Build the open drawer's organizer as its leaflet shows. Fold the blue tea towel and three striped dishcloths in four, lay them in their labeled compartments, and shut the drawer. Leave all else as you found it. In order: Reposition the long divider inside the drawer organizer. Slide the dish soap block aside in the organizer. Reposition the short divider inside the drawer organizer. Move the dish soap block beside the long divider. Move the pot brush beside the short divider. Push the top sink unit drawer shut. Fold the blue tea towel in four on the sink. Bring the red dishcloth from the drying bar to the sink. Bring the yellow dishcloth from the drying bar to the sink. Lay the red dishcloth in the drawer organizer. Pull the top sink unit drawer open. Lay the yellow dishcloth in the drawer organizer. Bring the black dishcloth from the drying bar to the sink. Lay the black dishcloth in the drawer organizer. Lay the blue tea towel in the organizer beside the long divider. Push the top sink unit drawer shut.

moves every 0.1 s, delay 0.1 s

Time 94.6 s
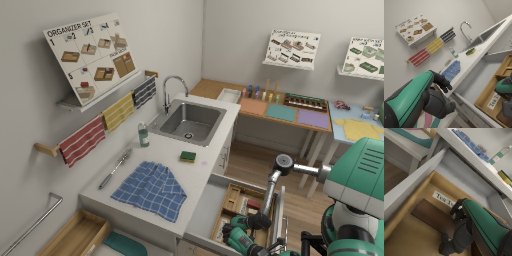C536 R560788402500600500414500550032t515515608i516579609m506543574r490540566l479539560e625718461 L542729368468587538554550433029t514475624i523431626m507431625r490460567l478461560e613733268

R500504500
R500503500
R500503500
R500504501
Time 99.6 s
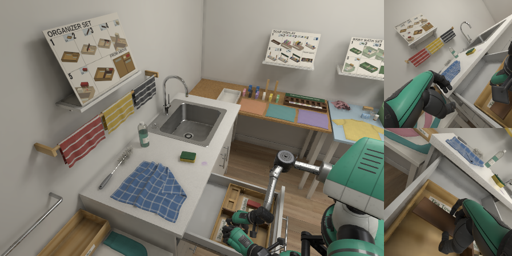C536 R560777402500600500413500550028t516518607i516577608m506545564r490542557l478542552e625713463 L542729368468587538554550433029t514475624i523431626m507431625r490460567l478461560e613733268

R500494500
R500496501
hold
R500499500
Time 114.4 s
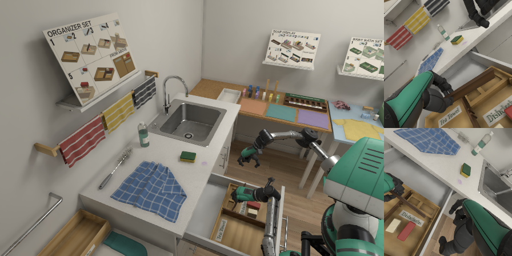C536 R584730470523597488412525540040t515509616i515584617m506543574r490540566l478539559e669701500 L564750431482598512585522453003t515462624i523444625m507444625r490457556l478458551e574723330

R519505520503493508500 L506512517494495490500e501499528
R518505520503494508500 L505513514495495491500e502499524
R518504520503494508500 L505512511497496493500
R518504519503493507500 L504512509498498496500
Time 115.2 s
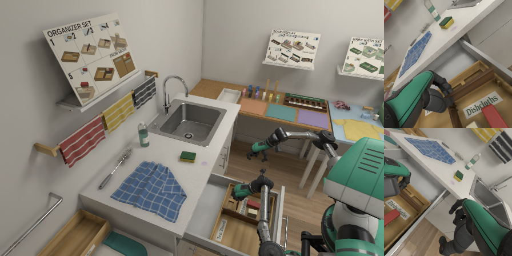C536 R598734487502600500403502523040t515509616i515584617m506543574r490540566l478539559e700709504 L569761440500600500592499461003t515462624i523444625m507444625r490457556l478458551e577725346

hold
R501500501500500501500
hold
R501500500500500500500
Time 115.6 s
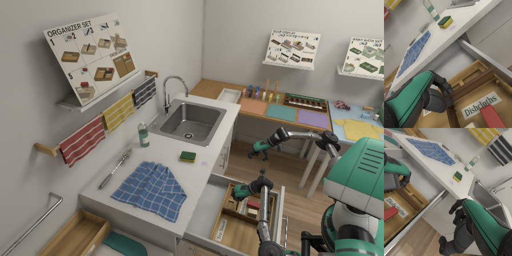C536 R599734488500600500402500522040t515509616i515584617m506543574r490540566l478539559e702709504 L569762441500600500592500461003t515462624i523444625m507444625r490457556l478458551e577726346

hold
L500500499501500500500
L501500499502500500500m499506498
L502501499504501499500
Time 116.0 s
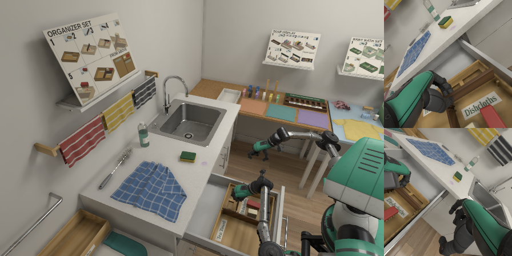C536 R599734488500600500402500522040t515509616i515584617m506543574r490540566l478539559e702710504 L569763440500600500592500461003t515462624i523444625m507444625r490457556l478458551e577726346

L503501499505501499500
L502502499505500498500
L502503499505500498500
L501504498505500498500
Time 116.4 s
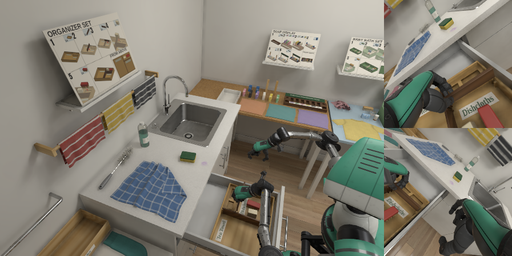C536 R599734488500600500402500522040t515509616i515584617m506543574r490540566l478539559e702710504 L570763440503600507592500460003t515462624i523444625m506444625r490457556l478458551e576728343

L499504498504500499500
L499504499
L500506499
L500506498501500500500
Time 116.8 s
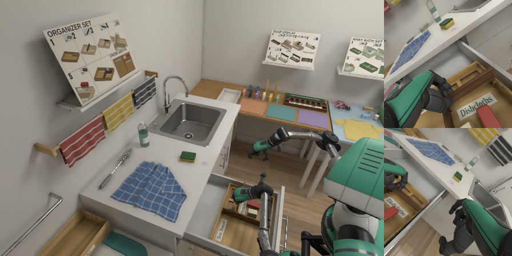C536 R599734488500600500402500522040t515509616i515584617m506543574r490540566l478539559e702710504 L570765440504599511592501460003t515462624i523444625m506444625r490457556l478458551e576730340

L500505498
L499503498
L499502498
hold
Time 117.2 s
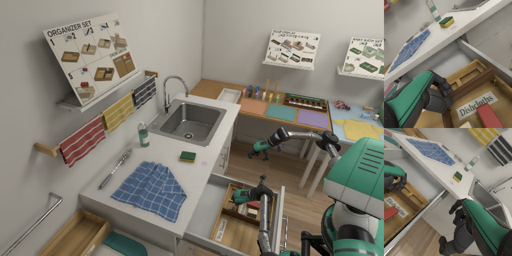C536 R599734488500600500402500522040t515509616i515584617m506543574r490540566l478539559e702710504 L569767439504599512592501460003t515462624i523444625m506444625r490457556l478458551e576731339

hold
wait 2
L501501500
L502502500499500501500
L502504500498499502500
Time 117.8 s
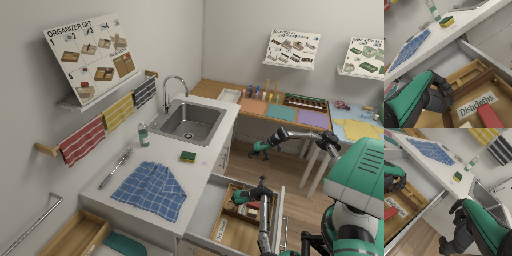C536 R599734488500600500402500522040t515509616i515584617m506543574r490540566l478539559e702709504 L570768439504599512592501460003t515462624i523444625m506444625r490457556l478458551e577731338

L501504501498499503500
L501505501498500502500
L501505500498500501500
L501505500
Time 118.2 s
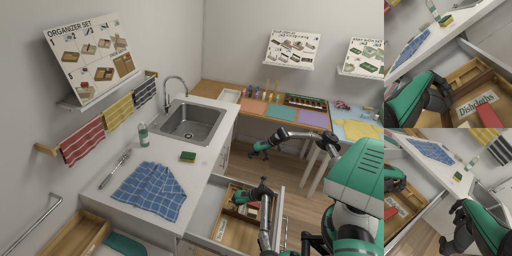C536 R599734488500600500402500522040t515509616i515584617m506543574r490540566l478539559e702710504 L570770440501600509592503460003t515462624i523444625m506444625r490457556l478458551e577732340

L500505500499500501500
L500506500498500501500
L500506500
L500505500499500500500e500498502
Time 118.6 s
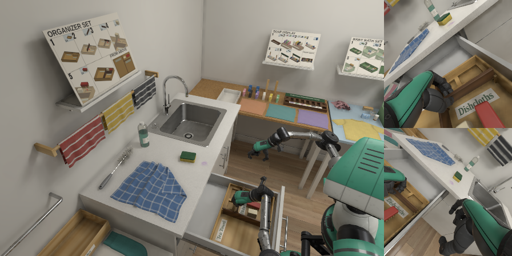C536 R599734488500600500402500522040t515509616i515584617m506543574r490540566l478539559e702709504 L570772440499600507592503460003t515462624i523444625m506444625r490457556l478458551e577732341

L500505500499500500500
L500505500499500501500
L501505500499500501500
L501505500499500500500
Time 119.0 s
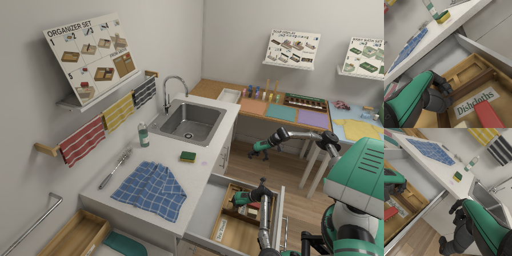C536 R599734488500600500402500522040t515509616i515584617m506543574r490540566l478539559e702709504 L570775440499600505592503460003t515462624i523444625m506444625r490457556l478458551e577732342

L500505500498500500500
L500505500
L501504500
L501504500
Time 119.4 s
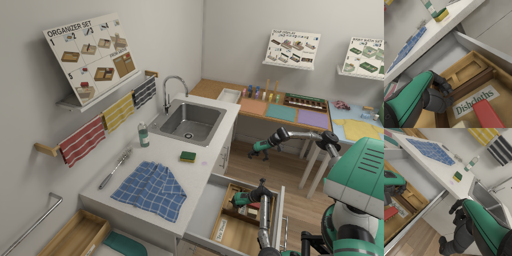C536 R599734488500600500402500522040t515509616i515584617m506543574r490540566l478539559e702709504 L570777440498600503592503460003t515462624i523444625m506444625r490457556l478458551e578733343

hold
L500500500
hold
hold
hold
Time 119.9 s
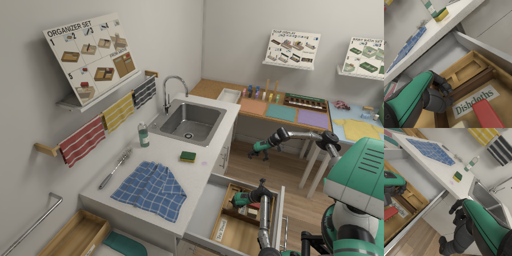C536 R599734488500600500402500522040t515509616i515584617m506543574r490540566l478539559e702709504 L570777440498600503592503460003t515462624i523444625m506444625r490457556l478458551e578733343

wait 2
Lt500488496i499506498
L500500499t500495498i500503499m500503499
Lt500501500i500499500m500499500
Lt500501500
Lt500501500i500498500m500498500
Lt500502500i500498500m500498500
L500499500t500504500i500496500m500496500
Lt500505500i500496500m500496500r500502504l501502502
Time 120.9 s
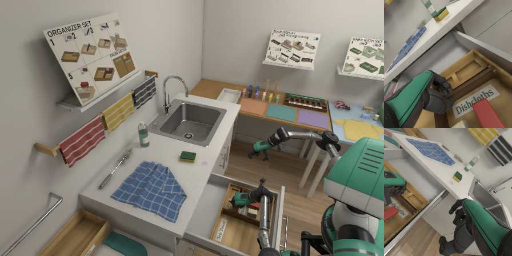C536 R599734488500600500402500522040t515509616i515584617m506543574r490540566l478539559e702709504 L570777440499600503592503460009t515465624i524441625m506441625r490457556l478458551e578733343

Lr500501504l501503503
Lm500498500r500502507l500502505
hold
Lr500500504l500500502
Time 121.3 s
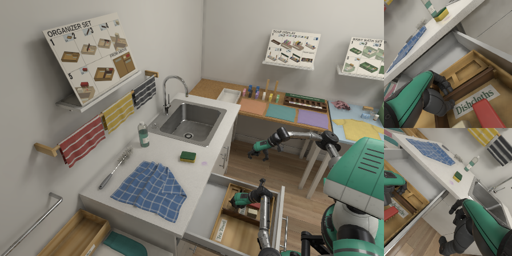C536 R599734488500600500402500522040t515509616i515584617m506543574r490540566l478539559e702709504 L570777440498600503592503460017t515469624i524437625m506437625r490459562l478461555e578733343

Lr500500502l501500502
Li500499500r500500502
Ll501500502
Lt500501500i500499500m500499500r500500501
L501498500l500500501
L501496500t500502500i500499500m500499500l500500501
